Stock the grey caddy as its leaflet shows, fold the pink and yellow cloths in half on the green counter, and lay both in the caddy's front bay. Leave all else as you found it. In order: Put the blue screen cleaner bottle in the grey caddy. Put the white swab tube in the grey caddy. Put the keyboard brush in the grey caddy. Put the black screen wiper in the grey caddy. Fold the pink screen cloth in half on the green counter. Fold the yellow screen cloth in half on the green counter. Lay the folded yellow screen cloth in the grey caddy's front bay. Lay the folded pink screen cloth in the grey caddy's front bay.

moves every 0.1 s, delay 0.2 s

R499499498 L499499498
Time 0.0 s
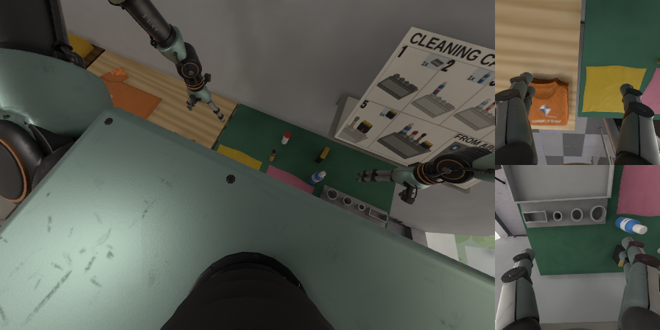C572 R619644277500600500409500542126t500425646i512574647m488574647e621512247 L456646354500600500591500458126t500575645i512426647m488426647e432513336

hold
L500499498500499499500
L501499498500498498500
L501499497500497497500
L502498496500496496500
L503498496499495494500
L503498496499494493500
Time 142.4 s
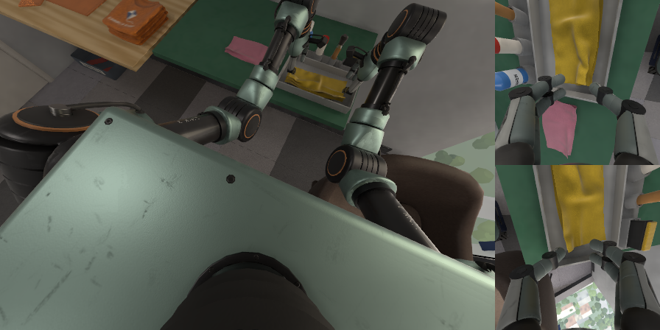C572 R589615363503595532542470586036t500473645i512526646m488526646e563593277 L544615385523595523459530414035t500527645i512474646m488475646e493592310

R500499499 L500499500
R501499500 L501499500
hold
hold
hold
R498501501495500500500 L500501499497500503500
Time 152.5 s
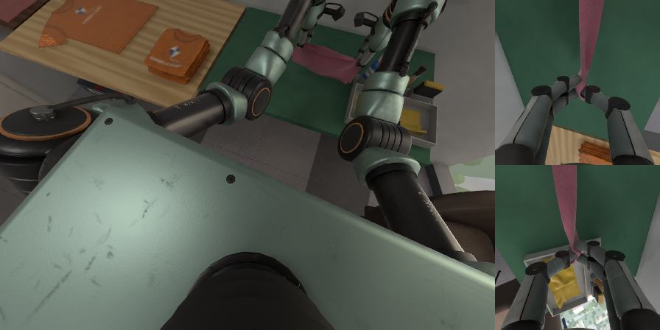C572 R591599372513595528540469586000t500491646i512505647m488504647e564578286 L546599393512595528460530414000t500509645i512498646m488497647e498577317

hold
hold
hold
R500499500 L500499500
hold
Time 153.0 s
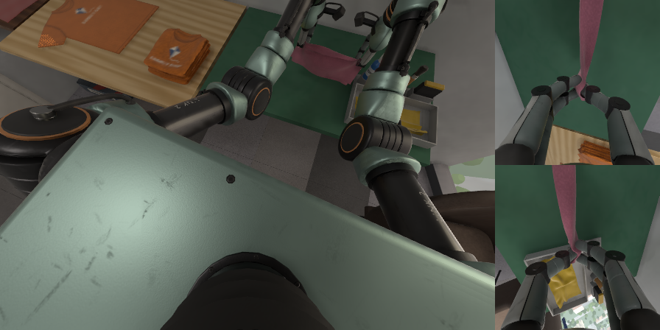C572 R591599372513595527540470586000t500491646i512505647m488504647e564577286 L546599392512595528460530414000t500509645i512498646m488497647e498577317

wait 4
L499499499
hold
hold
B499495501
B498486501
B497475503
B495464504
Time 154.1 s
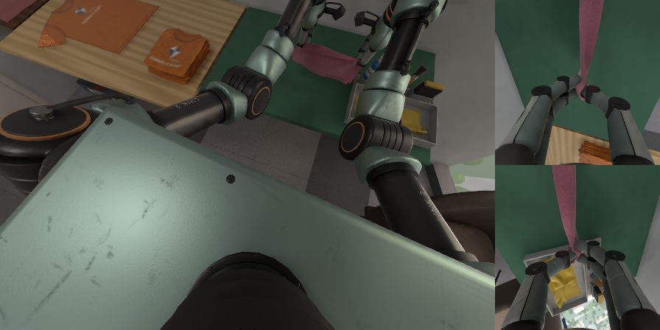C572 R591599372513595527540470586000t500491646i512505647m488504647e566577285 L547599392512595527460530413000t500509645i512498646m488497647e499577316

B494454505
B493445505
B492440506
R500499499 B491434507
B491431507
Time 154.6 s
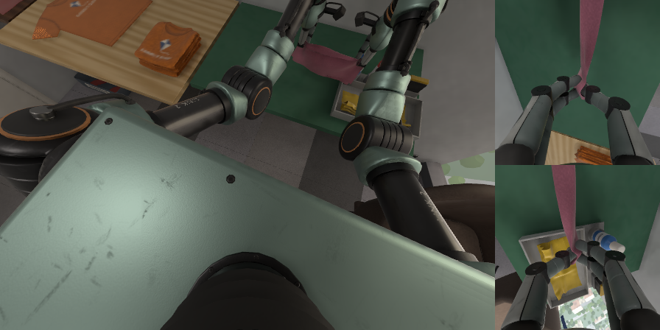C572 R591599372513595527540470586000t500491646i512505647m488504647e567577284 L547599392512595527460530414000t500509645i512498646m488497647e501577315

B491430507
B491431507
B491433507
B491435507
B492441506
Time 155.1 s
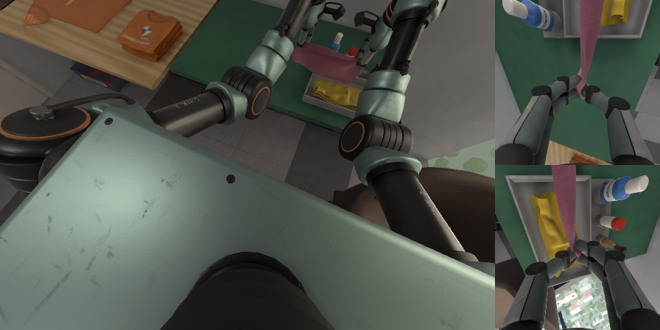C572 R591599372513595528540470586000t500491646i512505647m488504647e567577285 L546599393512595528460530414000t500509645i512498646m488497647e500577316

B493450505
B494458504
B496468504
B497479502
B499490501
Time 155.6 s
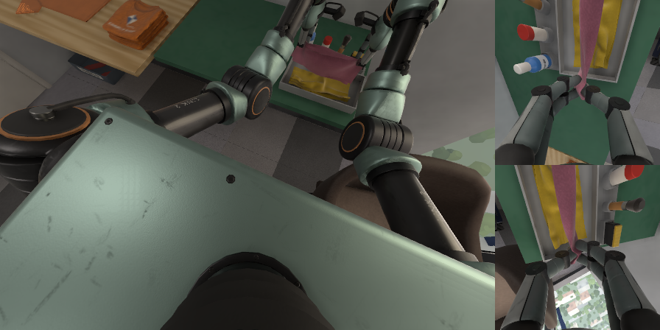C572 R591599372513595528540470586000t500491646i512505647m488504647e563577287 L546599393512595528460530414000t500509645i512498646m488497647e497577318

hold
hold
hold
hold
hold
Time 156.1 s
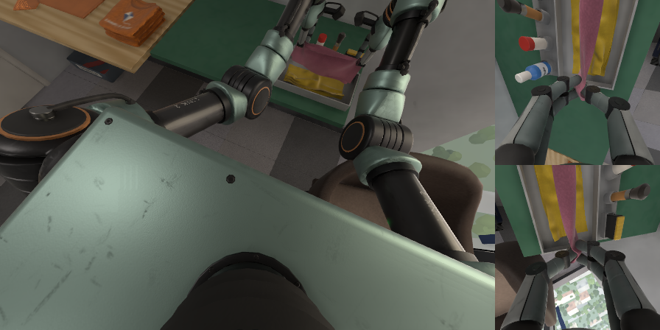C572 R591599372513595527540470586000t500491646i512505647m488504647e565577286 L546599393512595527460530413000t500509645i512498646m488497647e498577317

R505498508502500499500 L504497508502500499500
R509496519504500499500 L508496519504500498500
R513496527506500498500 L512496527506500497500
R515497529506500497500 L514497528506500497500
R512500524506499497500 L512499524506500497500
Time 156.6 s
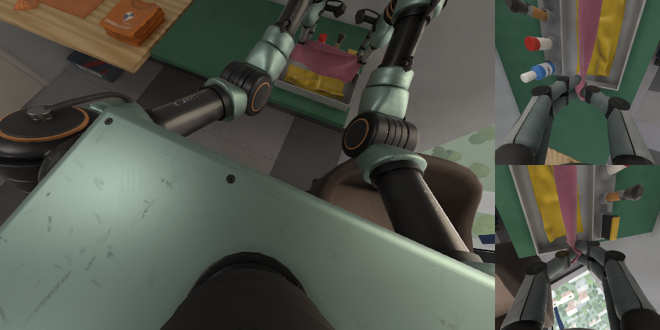C572 R593598377514594531540466585000t500491646i512505647m488504647e567572288 L549598398514594531460534415000t500509645i512498646m488497647e497572320

R508503517506499498500 L508503517506500497500
R504509508506500498500 L504510508505500497500
R501513502505500498500 L501513502505500497500
R498517496504500497500 L498516497504500497500
R497517492504500498500 L496517492504501497500
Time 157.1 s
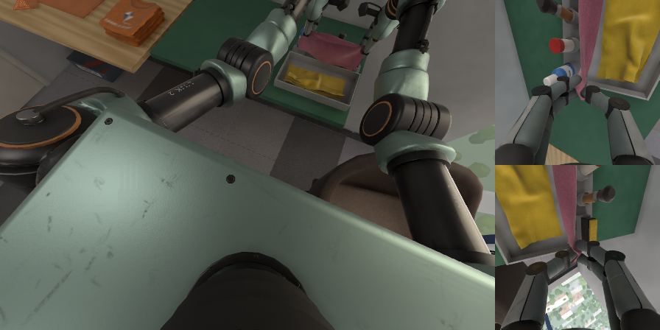C572 R598601387517590539538457582000t500492645i512505647m488504647e569569289 L554601408518590539462543418000t500509645i512498646m488497647e497569322

R493520486505500499500 L492520486503502496500
R491522481505499500500 L490523481502502494500
R490525477503498502500 L489525478500502494500
R491523478501497504500 L489523479497503496500
R491522480499497506500 L490522480495503497500
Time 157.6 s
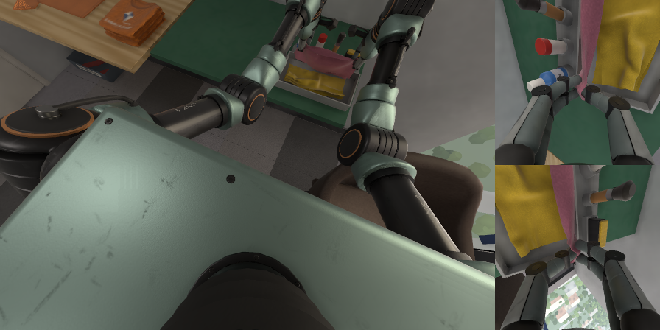C572 R595611382518587546536450579000t500492645i512505647m488504647e563587281 L551611402526587543464550421000t500509645i512498646m488497647e493588313

R492521481498497507500 L490521481494503497500
R492519481498498507500 L491519482493503497500
R493514484498498506500 L492513485494502498500
R496507490 L495507491496501499500
hold
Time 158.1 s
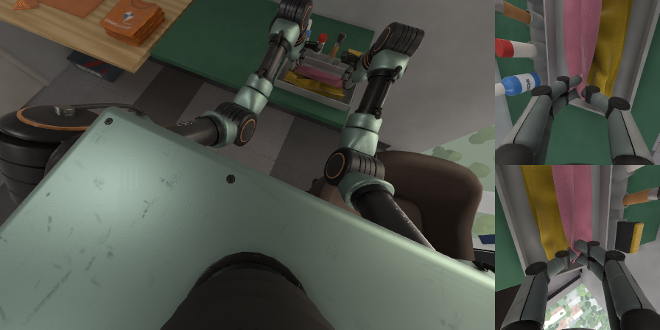C572 R591622372507589545538456581000t500492645i512505647m488504647e562597274 L546622393533588533463544419000t500509645i512498646m488497647e489597308

hold
hold
R499499499
hold
Rt500522487i500482490m500484491 Lt500478487i500515491m500516491
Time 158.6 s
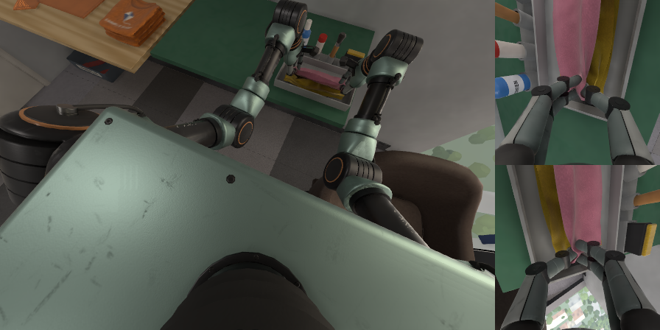C572 R590624371505589544538457582000t500492645i512505647m488504647e562597273 L546624391533589531462543418000t500509645i512498646m488497647e488598308

Rt500509494i500495495m500496496 Lt500491494i500502497m500503496
R500499499t500493499i500510499m500510499 Lt500506499i500487500m500488499
Rt500487500i500515500m500515500 Lt500512500i500482501m500484500
Rt500486501i500515500m500516501 Lt500514501i500481501m500483501
Rt500491501i500510501m500510501 Lt500509501i500489501m500490501
Rt500497500i500503500m500504500 Li500496501m500496501
hold
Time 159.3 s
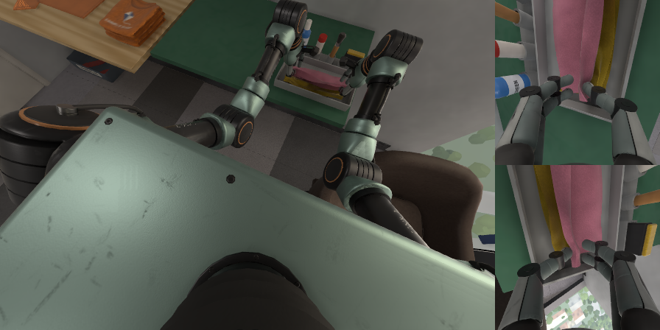C572 R590624371505589544538457582022t500480645i512519646m488519646e562597273 L546624391533589531462543418022t500520645i512481646m488481646e488598308

R498494497498500501500t500492500i500509500m500509500 L498494497t500509500i500492500m500491500
R496484494496500502500t500485500i500515500m500515500 L496484493499500501500t500515500i500486500m500485500
R495474490497499502500 L495474489498500501500
R494467488499499503500m500508500 L494467488497500502500
R493462486500499503500t500497500 L494461487497501501500
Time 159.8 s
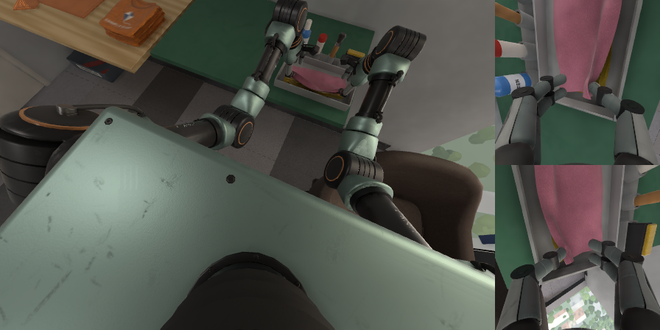C572 R590620369503591542539461583044t500469645i512530647m488530646e563595275 L545620390533590530462542417044t500532645i512470647m488470647e489597308

R493456486 L494456486499501499500
R493456487 L494457486501501498500
R494463490 L494464488501501497500
R496477493 L496476493501501497500
R499489496 L498489497
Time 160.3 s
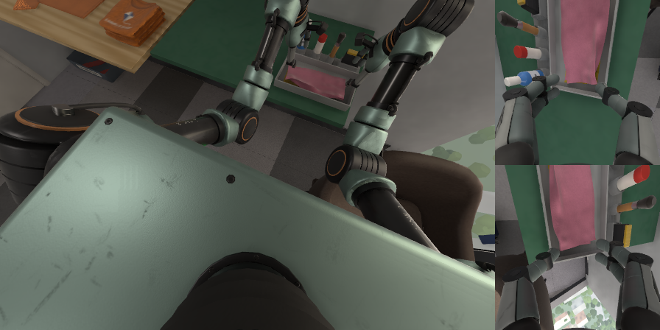C572 R586600363500591542539462584054t500464645i512535646m488535646e562592278 L542600383534590529462541417055t500537645i512465647m488465647e492594309

hold
hold
hold
hold
hold
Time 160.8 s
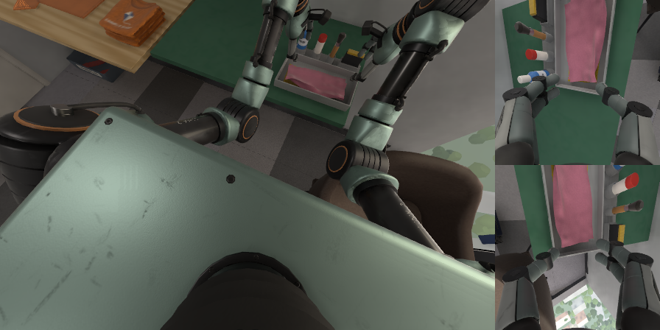C572 R586596362500591541539462584054t500464645i512535646m488535646e562591278 L541596382536589529462542418055t500537645i512465647m488465647e492593310

hold
hold
hold
hold
hold
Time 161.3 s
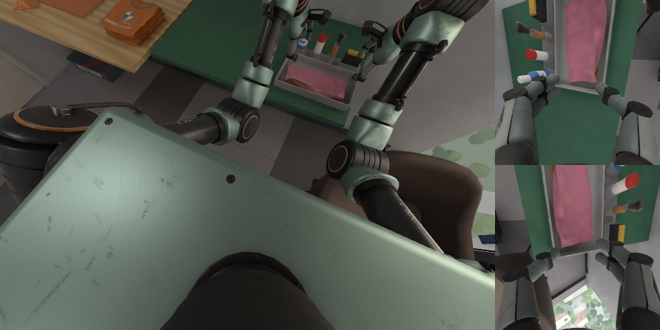C572 R586596362500591541539462584054t500464645i512535646m488535646e562591279 L541596382536589529462542418055t500537645i512465647m488465647e492593310

hold
hold
hold
hold
hold
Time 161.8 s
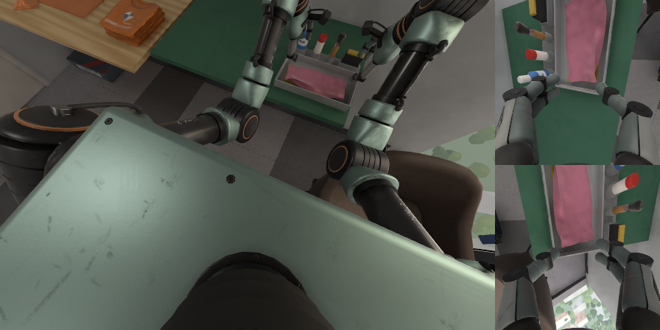C572 R586596362500591541539462584054t500464645i512535646m488535646e562591279 L541596382536589529462542418055t500537645i512465647m488465647e492593310

done
